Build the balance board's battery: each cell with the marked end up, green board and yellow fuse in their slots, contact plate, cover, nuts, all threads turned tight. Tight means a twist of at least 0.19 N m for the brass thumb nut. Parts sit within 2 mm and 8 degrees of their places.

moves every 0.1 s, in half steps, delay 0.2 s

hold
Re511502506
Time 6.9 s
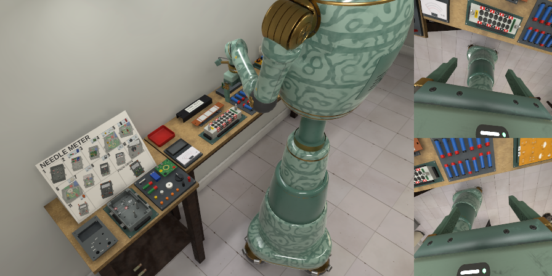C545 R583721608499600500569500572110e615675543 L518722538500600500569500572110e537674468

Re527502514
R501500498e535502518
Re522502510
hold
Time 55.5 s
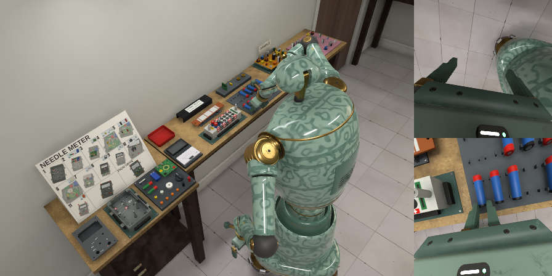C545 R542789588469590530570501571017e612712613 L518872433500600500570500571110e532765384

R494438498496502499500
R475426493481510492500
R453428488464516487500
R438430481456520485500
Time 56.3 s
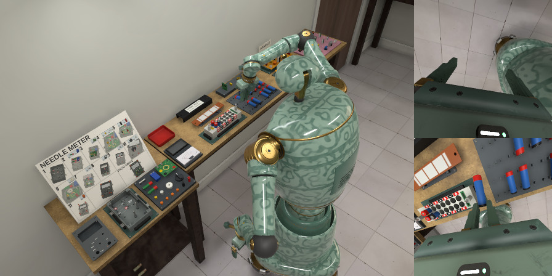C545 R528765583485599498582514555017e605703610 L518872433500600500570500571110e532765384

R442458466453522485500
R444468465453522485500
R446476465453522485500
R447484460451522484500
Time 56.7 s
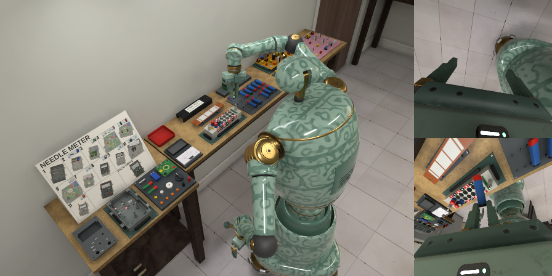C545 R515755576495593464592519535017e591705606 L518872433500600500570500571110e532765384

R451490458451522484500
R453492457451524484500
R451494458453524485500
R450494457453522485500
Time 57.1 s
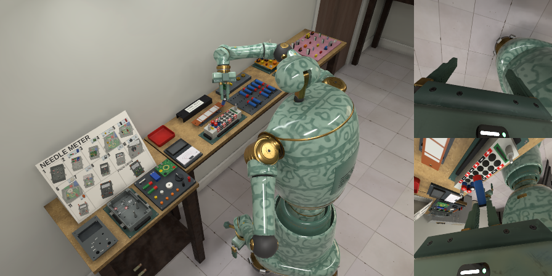C545 R504752567498575433598515514017e579712601 L518872433500600500570500571110e532765384

R453498460456520485500
R465518470466516488500
R479534481478510492500
R491526492490506497500
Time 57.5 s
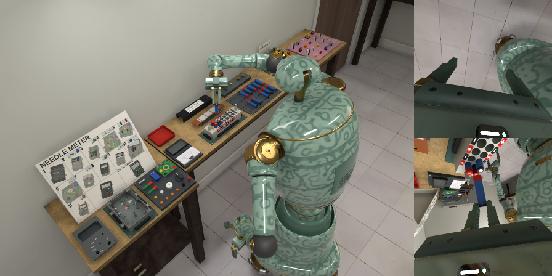C545 R493753558494546412600502494017e568726594 L518872433500600500570500571110e532765384

hold
hold
hold
hold
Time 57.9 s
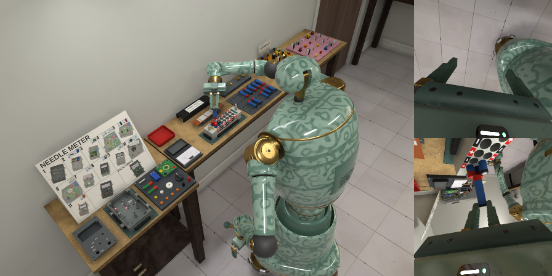C545 R492756557492542410600500491017e568730593 L518872433500600500570500571110e532765384

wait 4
R500518500
R502536501
R503540500499498502500
R501532498
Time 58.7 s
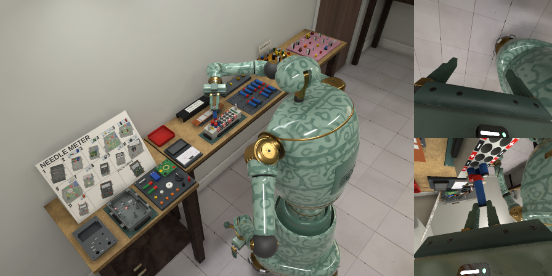C545 R492760557492542410600500491017e567732593 L518872433500600500570500571110e532765384

R501518498
hold
hold
hold
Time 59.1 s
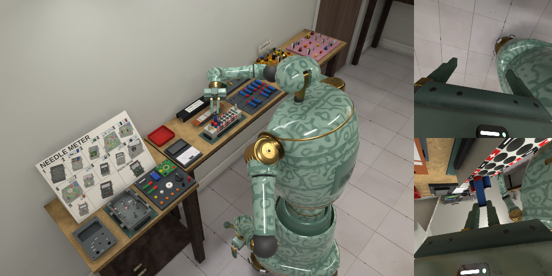C545 R492765557493542410600501492017e567734592 L518872433500600500570500571110e532765384

R500520500
R500542500
R500540500
R501526498
R500512500
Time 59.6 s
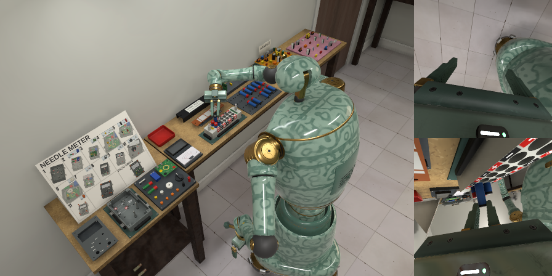C545 R492769557493542409600501492017e566737590 L518872433500600500570500571110e532765384

hold
R500500500
hold
R500498500502502501510
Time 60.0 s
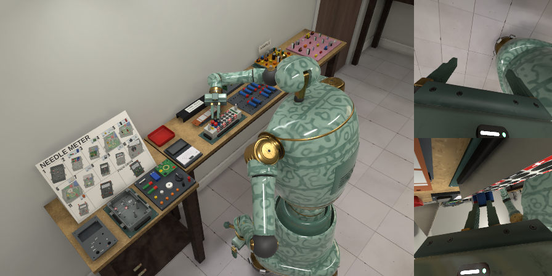C545 R492773557493542410600501492017e566738590 L518872433500600500570500571110e532765384

R500498500502502501505
R500492500500500500500
R502464501
R511438509504498501500
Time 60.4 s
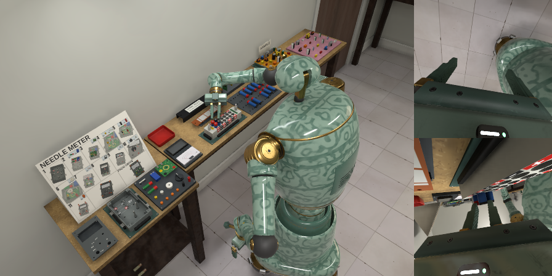C545 R492773557492543410600501491022e566738590 L518872433500600500570500571110e532765384

R540446540519492508500
R568472572536486513500
R584494590544482515500
R585508589547478515500
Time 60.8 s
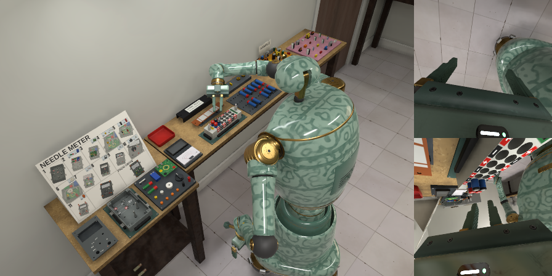C545 R498763563493551414600506496022e570732595 L518872433500600500570500571110e532765384

R579514584549478516500e571446536
R570516579550478517500
R560518572552478516500
R553520565550478514500
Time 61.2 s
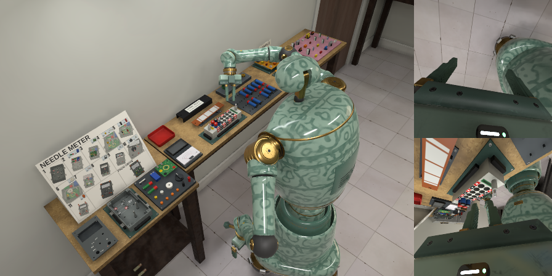C545 R514765582495578437597518514022e587720606 L518872433500600500570500571110e532765384

R545522559552478516500
R540522553550478517500
R535522549550480517500
R535520549550480517500
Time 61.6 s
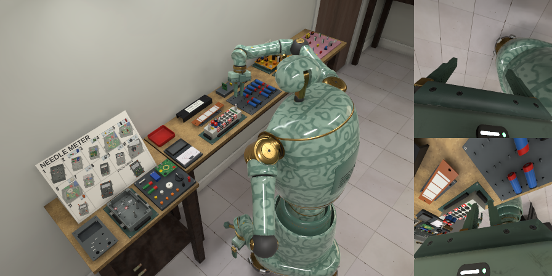C545 R526770597490596474589520540022e604712612 L518872433500600500570500571110e532765384

R534518548549480516500
R534518550550480514500
R532518549552480516500
R531518545549480516500
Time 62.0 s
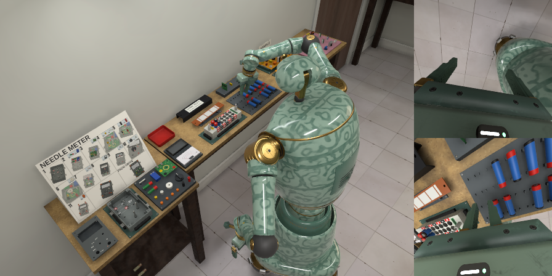C545 R532774607479598505581514557022e613711613 L518872433500600500570500571110e532765384

R527528537540482514500
R518536525528488510500
R510528513515494504500
R502512504
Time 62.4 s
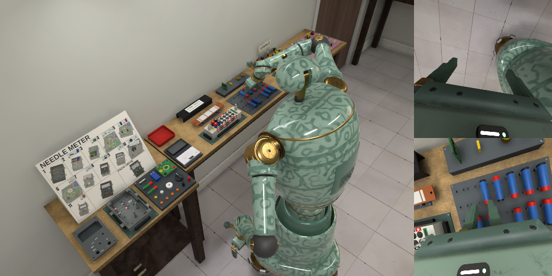C545 R538780616466588532571503570022e624712614 L518872433500600500570500571110e532765384

R500504500
hold
hold
hold
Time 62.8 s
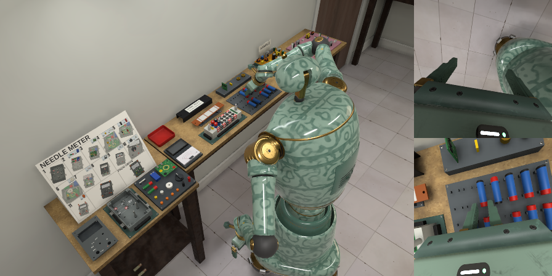C545 R538783617464587535570501571022e626715614 L518872433500600500570500571110e532765384

R501516498
R503532500
R502532501
R500520500
R501510498
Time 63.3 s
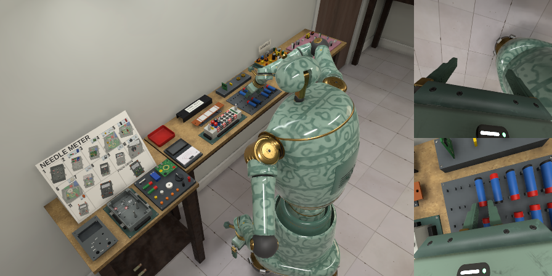C545 R539787617465587535570501571022e625716614 L518872433500600500570500571110e532765384

hold
hold
R500502500500500500494
hold
hold
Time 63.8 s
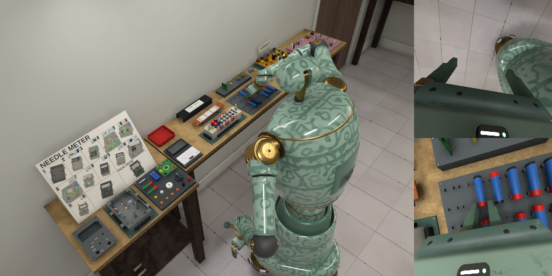C545 R539789617464587535570501571022e625718614 L518872433500600500570500571110e532765384

R500500500500500500494
hold
hold
R498482496497502500500
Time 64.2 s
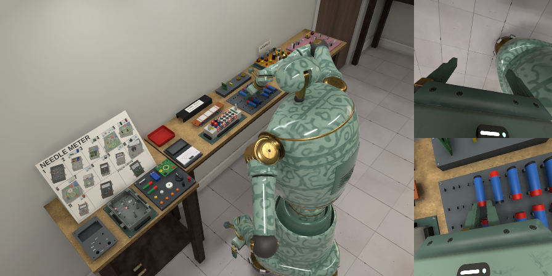C545 R539789617464586535570501571017e625718614 L518872433500600500570500571110e532765384

R493452492493504499500
R486430479483510496500
R473428457468520492500
R462432442455526489500
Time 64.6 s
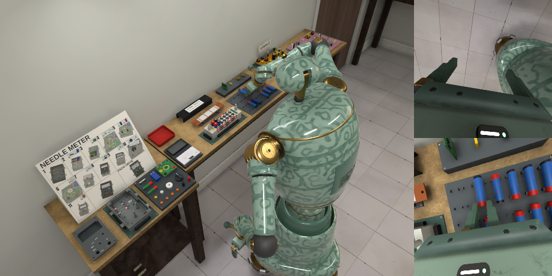C545 R537781615466589530573505568017e624714614 L518872433500600500570500571110e532765384

R459436436451526491500
R460438435451526491500
R459440433451526491500
R459448433451528491500
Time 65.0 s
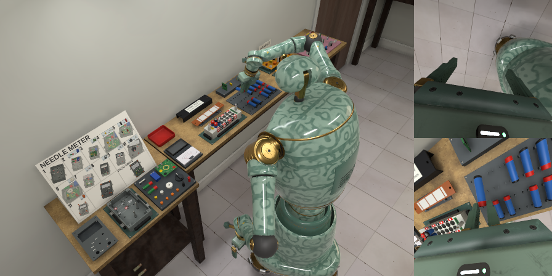C545 R529766601477597502585519548017e613708612 L518872433500600500570500571110e532765384

R459456433451528491500
R457464435452526490500
R456472437451526491500
R455480435451528491500
